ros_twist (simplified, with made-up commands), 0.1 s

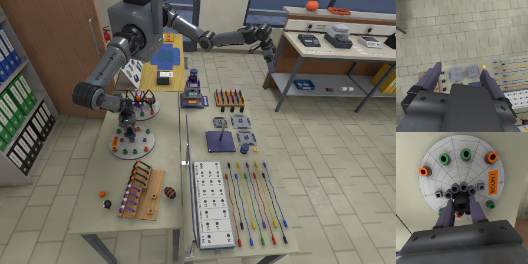R 12 -323 120, 0 0 -100, -95 -32 0, 36. L 775 92 521, 50 6 -87, 4 -100 -5, 94. Base. Camera 581 -1140 1133, -11 68 -73, 97 24 8

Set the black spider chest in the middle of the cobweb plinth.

right_twist: {linear: {x: 0.003, y: -0.001, z: -0.024}, angular: {x: 0.00, y: 0.00, z: 0.00}}
right_gripper: {position: 0.000}
left_twist: {linear: {x: 0.000, y: 0.000, z: 0.000}, angular: {x: 0.00, y: 0.00, z: 0.00}}
left_gripper: {position: 0.094}
cmd_vel: {linear: {x: 0.000, y: 0.000}, angular: {z: 0.00}}
